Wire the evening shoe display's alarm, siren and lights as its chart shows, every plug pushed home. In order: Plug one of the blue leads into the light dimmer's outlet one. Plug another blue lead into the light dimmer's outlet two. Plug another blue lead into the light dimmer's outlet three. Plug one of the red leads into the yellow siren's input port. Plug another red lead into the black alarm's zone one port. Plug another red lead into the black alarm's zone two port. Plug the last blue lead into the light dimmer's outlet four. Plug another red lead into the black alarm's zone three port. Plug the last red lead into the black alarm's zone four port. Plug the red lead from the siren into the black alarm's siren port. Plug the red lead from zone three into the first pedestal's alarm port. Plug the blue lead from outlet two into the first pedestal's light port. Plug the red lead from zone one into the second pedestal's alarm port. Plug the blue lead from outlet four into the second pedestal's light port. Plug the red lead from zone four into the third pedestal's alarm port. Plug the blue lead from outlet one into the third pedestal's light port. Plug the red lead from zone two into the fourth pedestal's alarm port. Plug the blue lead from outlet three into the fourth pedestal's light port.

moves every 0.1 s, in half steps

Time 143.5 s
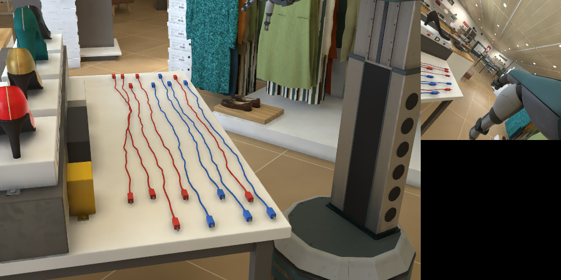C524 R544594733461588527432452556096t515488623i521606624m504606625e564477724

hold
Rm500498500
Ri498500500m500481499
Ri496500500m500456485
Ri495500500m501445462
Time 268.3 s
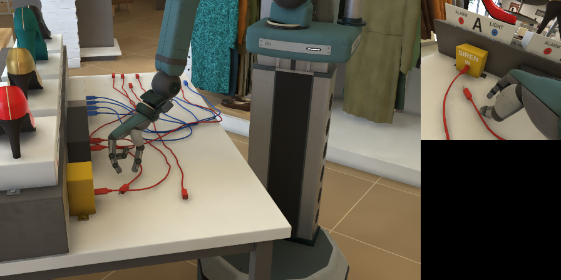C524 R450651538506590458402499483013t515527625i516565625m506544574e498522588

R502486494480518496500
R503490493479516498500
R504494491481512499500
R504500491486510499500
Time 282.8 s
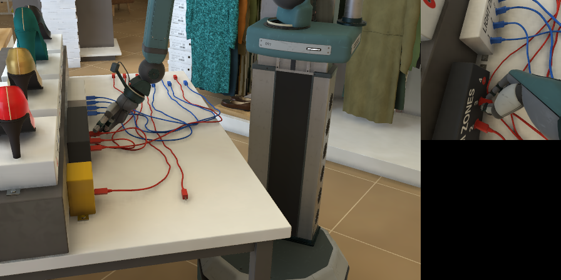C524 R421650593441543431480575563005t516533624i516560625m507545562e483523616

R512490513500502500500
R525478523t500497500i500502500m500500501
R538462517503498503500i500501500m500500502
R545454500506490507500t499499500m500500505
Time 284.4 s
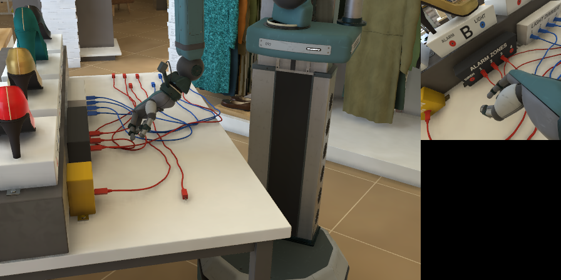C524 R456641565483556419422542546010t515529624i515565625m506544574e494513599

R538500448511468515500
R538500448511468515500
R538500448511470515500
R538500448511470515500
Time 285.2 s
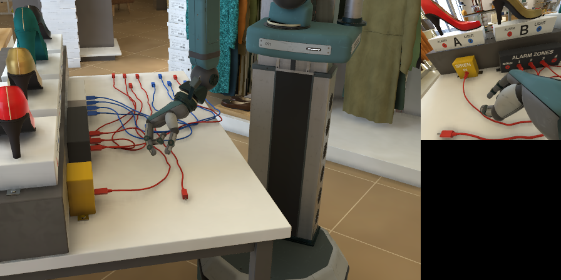C524 R473642543504569427401515508010t515529624i515565625m506544574e503515586

R545508440509470516500
R547512441509470516500
R541516450508474514500
R535520460505480510500
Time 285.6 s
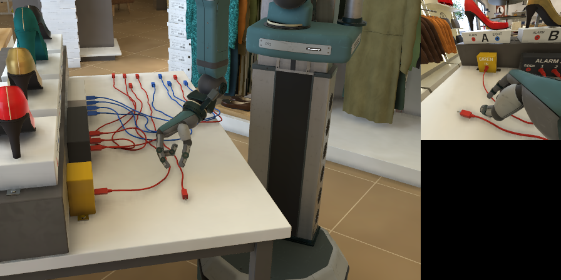C524 R482645532511574433401504488010t515529624i515565625m506544574e508519579

R526520472503486508500
R518518481502490505500
R511512487501494503500
R505506493
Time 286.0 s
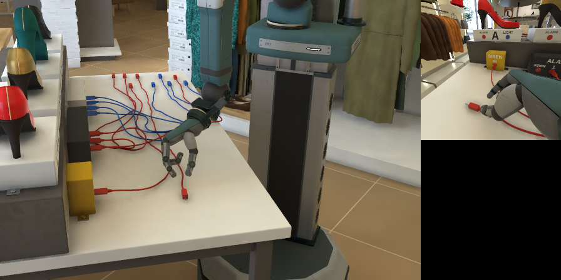C524 R485648528513575435402500481010t515529624i515565625m506544574e510523575

R503502499500498500500
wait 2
R500500500500500500500
R501502498
R502508490502496501500
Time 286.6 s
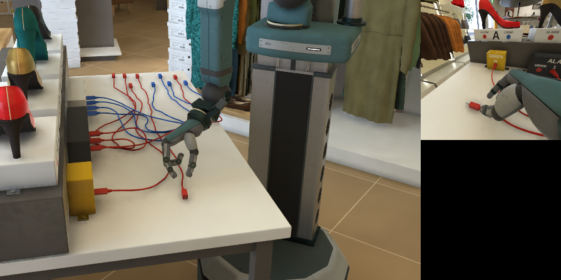C524 R485649528513575435402500481010t515529624i515565625m506544574e510523575

R504514480504494501500
R507524471506492502500
R507530466507490503500
R505526476506492500500
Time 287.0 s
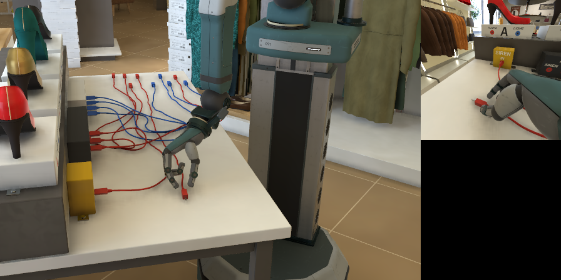C524 R487654522515578439403500475010t515529624i515565625m506544574e512527572

R503516488
R502510494
hold
hold
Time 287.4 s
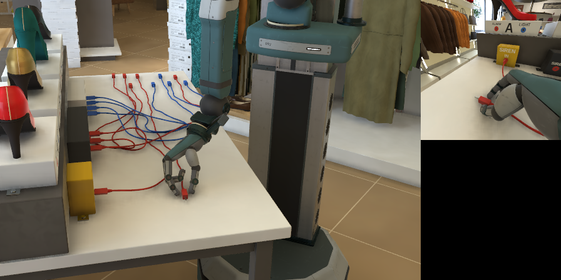C524 R487656520517579441404500474010t516530624i516565625m506544574e512529571

R498502499
Rt500503499i500497499m500500499
Rt500507498i501493498m500500497
Rt500512497i501489497
Rt501512497i502488497m500500497
Rt500508498i501493498m500500497
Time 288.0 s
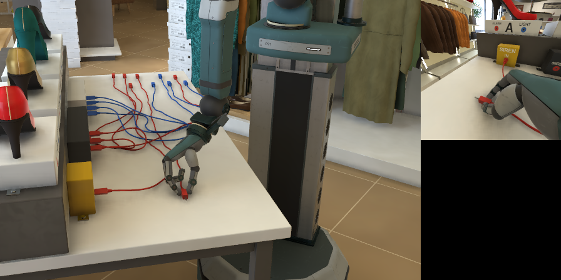C524 R487656520517579441404500474001t516536622i516559624m506544571e512529571

Rt500503499i500496499m500500497
R500496500t500501500i500498500m500500497
R500480500m500500497
R499458504t500503499i500497499m500500497
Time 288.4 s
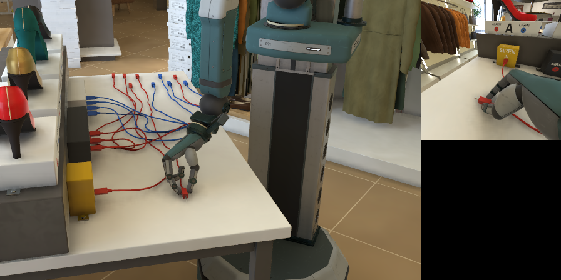C524 R487654520517579440404500474003t516534623i516560624m506544567e512528571

R489444522500508496500t500505499i500496499m500500497
R479440541498518488500m500500497
R468452560495526485500i501495499m500501498
R460466575496530483500t501506499i501493498
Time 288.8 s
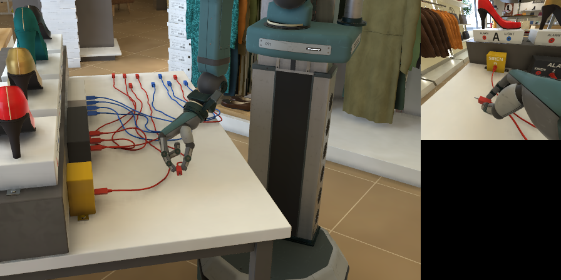C524 R483643529515576437401507485002t516535623i516559625m507544564e511516578

R457480578496532483500t501508498i501492497m500501499
R459488576496532483500t501510497i501491497
R460492575494534483500t501512496i502489496
R461494573494534483500t501513495i502488495
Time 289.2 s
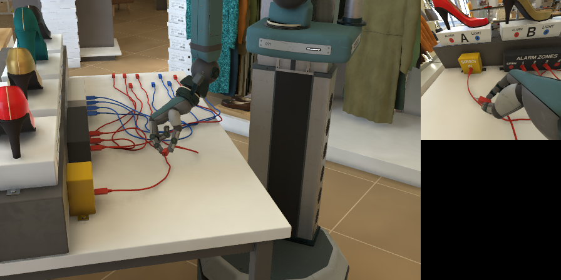C524 R474639545508572431402519509002t516536623i516559624m507545563e506510587

R461498571496532483500t501510497i502490497
R462498569493532484500t501512496i502489496
R465500568493534484500t501510497i502490497
R465502568493534484500t500505498i500495498
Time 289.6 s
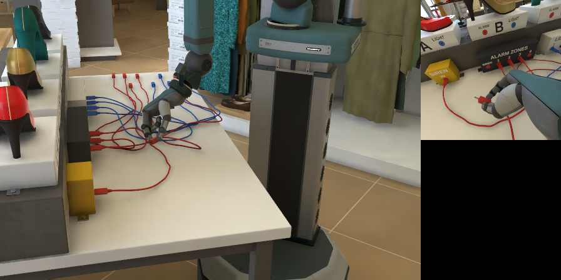C524 R466639559499568427411532531001t516536623i516559624m507545563e501508596

R465502568492534486500t500504499
R465502568492534486500t500503499i500496499
R466504566492534486500t501504499
R466504566492534486500t501505499
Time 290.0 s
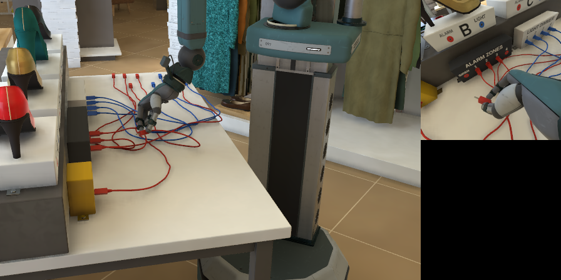C524 R458639573487564424426544550003t516535623i516559625m507545563e497507604

R465504568492534486500
R465504568492534486500i501495498
R465504568492534488500
R462506569494534489500
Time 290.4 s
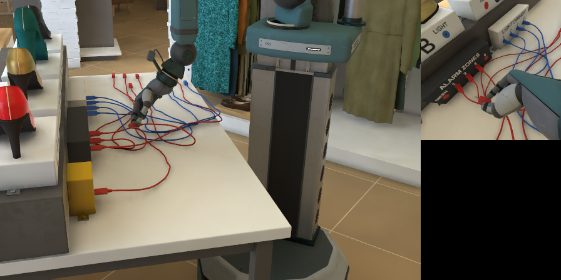C524 R451640587474561426445554564002t516535624i516559624m507545563e493506612

R460508570494534489500t500506498i501494498
R455508570491534490500t500505499i501495499
R447514569491536490500t500506498i501494498
R440518565491534490500t500508497i501492497
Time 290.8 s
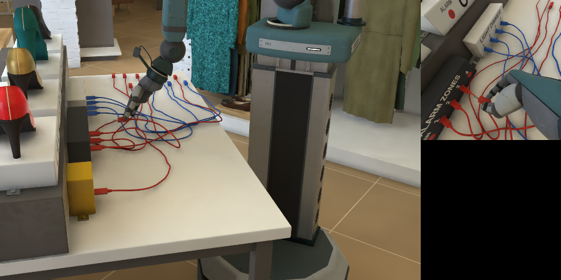C524 R440642601460559430468562571002t516535624i516559624m507545563e489508620

R441524546493526491500t500510497i501490497
R446528524496516494500t501511496i502489496
R456524508497510497500t501513496i502487496
R471516502
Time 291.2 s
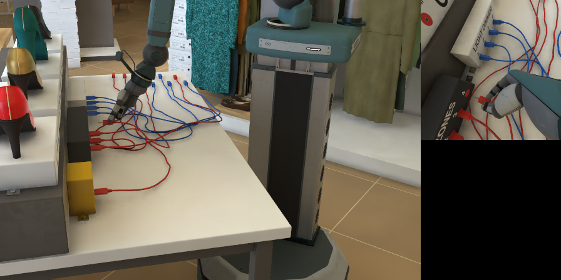C524 R428647607453559434482567572001t516536623i516559624m507545563e485514624

R485510500t501511496i502489496
R491506501t500506498i501494498
Rt500504499i501495499
hold
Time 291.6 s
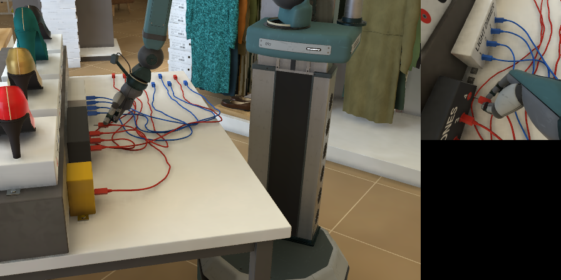C524 R426649607453559434482567572002t516536623i516559625m507545563e484516624

hold
Rt501506498i501494498
R498500499
R496504499502496501500
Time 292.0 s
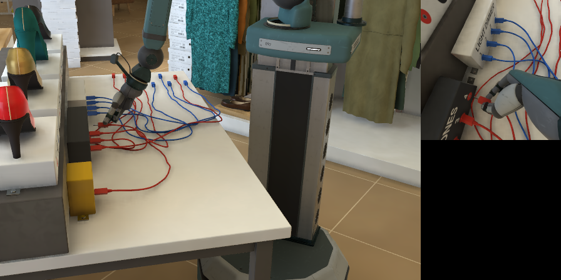C524 R426649607453559434482566572002t516535624i516559625m507545563e484516624

R496506499504494501500
R494504498503492503500
R493502497503494503500
R491502496
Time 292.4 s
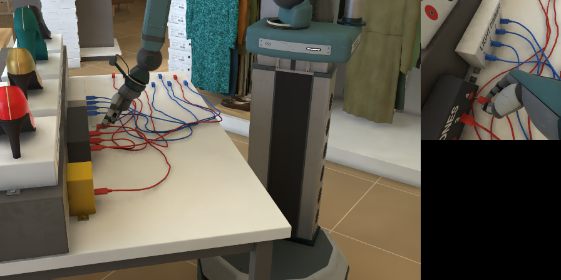C524 R424650606455560434477564573002t516535623i516559625m507545563e483517624

R488500497
R488500497
R490500498
R490500498
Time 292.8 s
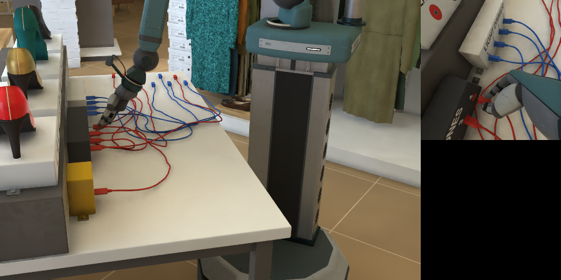C524 R422650606455560434477564573002t516535623i516559625m507545563e483518624

R490500498499502497500
R493498497
R494498498500500500500t501508498i501492497
Rt501509498i501490497
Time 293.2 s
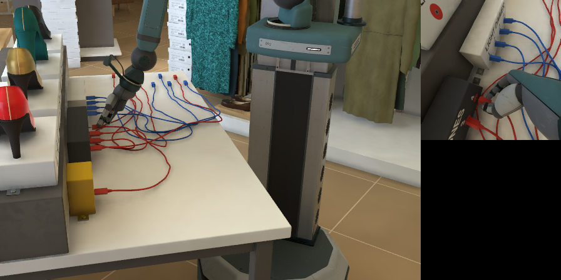C524 R421650605455560434479565573002t515535623i516559625m507545563e483518624

Rt502511497i502489496
Rt503515495i503485495
R493500497500502500500t504524490i504476490m500500501
R487498495499502497500t504526488i504474487
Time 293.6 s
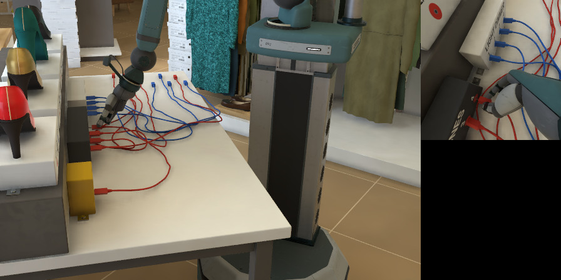C524 R421650605455560434480565573000t515537623i518558625m507545563e483518624

R483496493498504495500t504526488i504473487
R482496491496506494500m500500499
R482496491497506497500
R480496492497504497500t506526489i505474488
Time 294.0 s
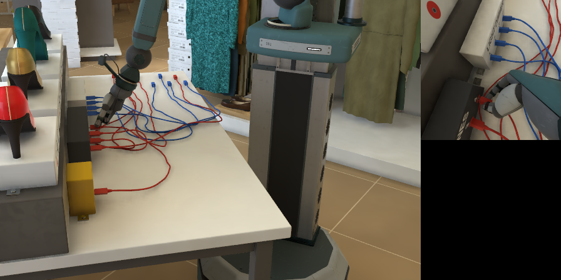C524 R419650605455561435486567573000t513537623i516559625m507545563e483518623

R480496492
R480498490498502499500t505525489
hold
R486498492497502501500
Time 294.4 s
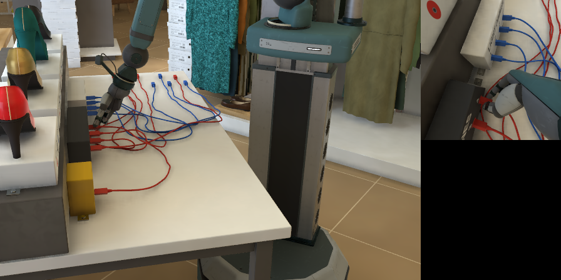C524 R418650605455562435488568572000t513538623i516559625m507545562e483518623

R485498494500498504500
R486500497503492510500
R493500497503492510500
R499502497501494509500
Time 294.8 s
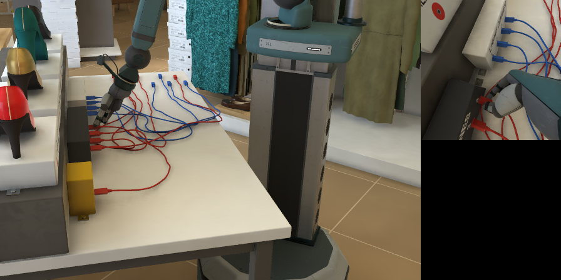C524 R418650605455561434483566573000t514538623i516559625m507545562e483519623

R502502501501494509500
R504502501503494508500
Rt503523490i505476489
Rt501516494i503483493
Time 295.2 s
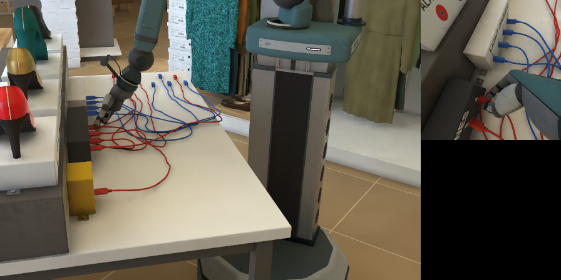C524 R419650605455560434478564573000t515537623i516559625m507545562e482519624

Rt500510497i502488496
hold
Rt500509497i502491497
Rt500504499i500497499
R498500499t500499500i500501500
Rt500497500i499503500
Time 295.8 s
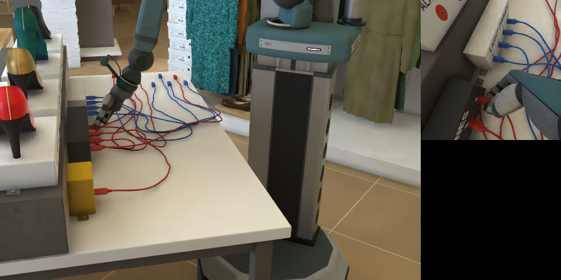C524 R419650605455560434478564573003t515535624i516560625m507545562e482519624

R499498502t500496500i500504500
R508488512
R520474525502502501500t500497500i500501500m500500502
R529460535506498502500i499501500
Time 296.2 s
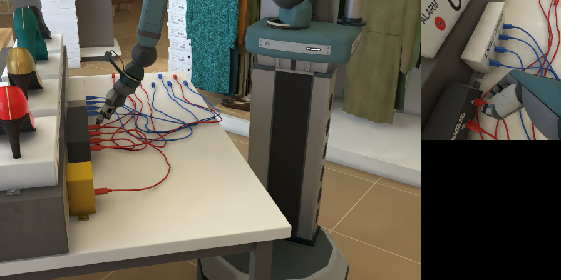C524 R422646609454560434478564574009t515531624i516563625m507545563e484516625

R531454542511490504500t500498500m500499507
R522466560519482507500i500501500m500497506
R511482577525478508500m500499507
R503492579527476508500m499501504
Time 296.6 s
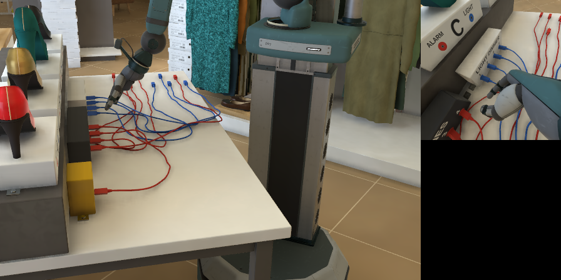C524 R426640623460567438464551578010t515530624i515565625m507543571e487508633

R503496574528476507500m499501504
R501498569528476507500
R500498565528476505500m500500502
R499498562526476504500
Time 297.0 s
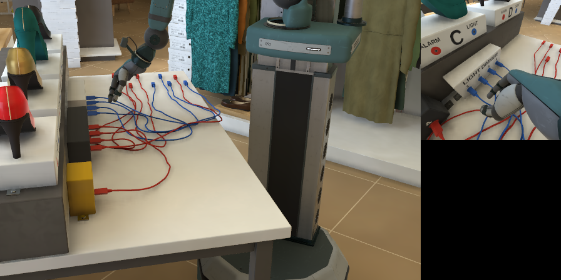C524 R426640638468578446447533578010t515529624i515565625m506544574e488507642

R499498558527476502500
R498498555527474502500
R498500555529474503500
R500500554527476502500
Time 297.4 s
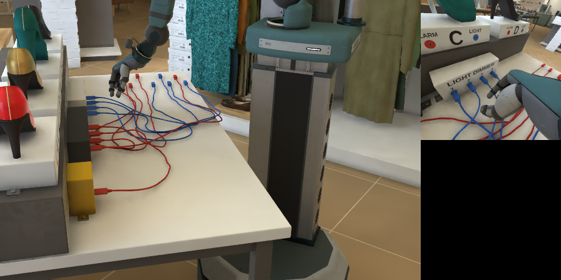C524 R426640650476587458432516572010t515529624i515565625m506544574e488507648

R502498550527476502500
R501498548528476500500
R499500547528476500500
R499500547529476498500
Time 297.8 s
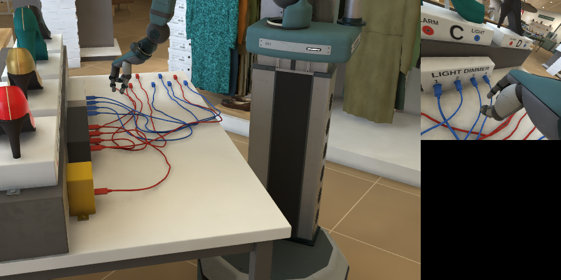C524 R426640661482595473420502560010t515529624i515565625m506544574e489508653

R501500548529476498500
R501500548529476498500
R501500546529476498500
R500500545529476496500
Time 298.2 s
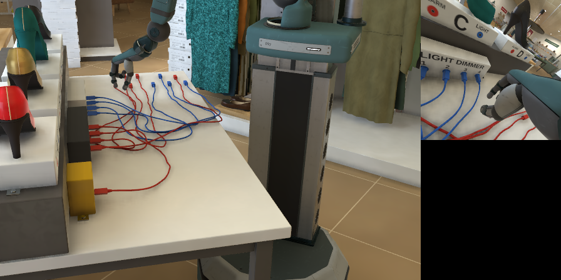C524 R427640671487599492410492543010t515529624i515565625m506544574e490508658

R500500545529476496500
R501500546527478496500
R501502546527478496500
R501502548529478496500
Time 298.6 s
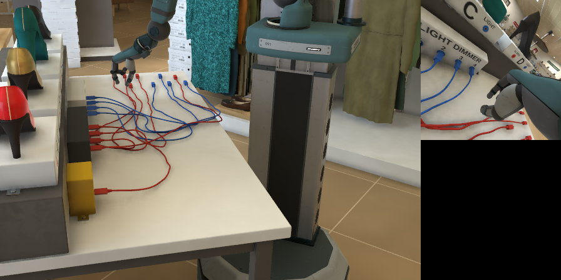C524 R427641682490599511404487524010t515529624i515565625m506544574e490509661

R501500548530478495500
R503500548530478495500
R503502548530478495500
R501504552531480493500
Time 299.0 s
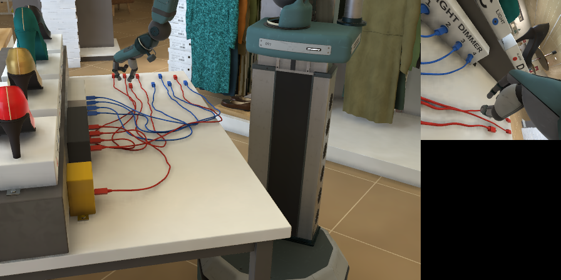C524 R427641693490594532401488505010t515529624i515565625m506544574e491511665

R500504554529480492500
R502504555529480492500
R503506557531480493500
R504512562532480491500
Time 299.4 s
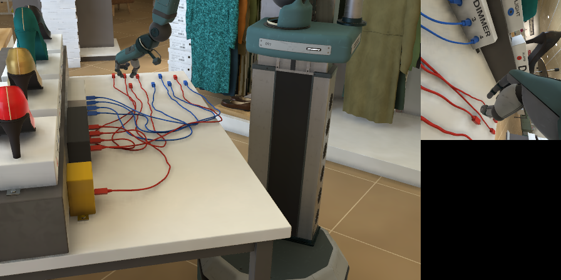C524 R427642706490586551401495488010t515529624i515565625m506544574e491514670

R503516563530482490500
R502520555525486491500
R502522544520488493500
R504522529515492495500
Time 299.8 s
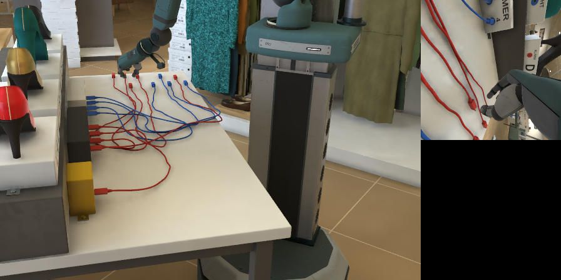C524 R427646717489576564403505478010t515529624i515565625m506544574e490520676

R505518521510496497500
R501510513507498498500
R502506507
hold
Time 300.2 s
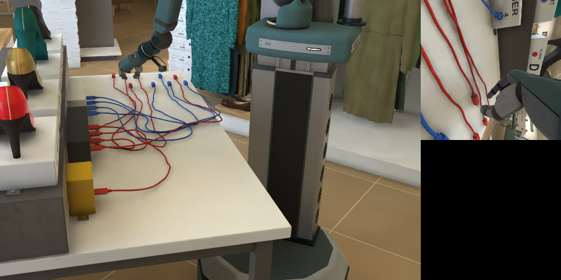C524 R428648720489574567403507476010t515529624i515565625m506544574e490523677

R500500500500500500500
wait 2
R501518498t501502500i500498500
R499534497498500499500t501507498i501493498m500500498
R499534497t500502500i500497500m500499500
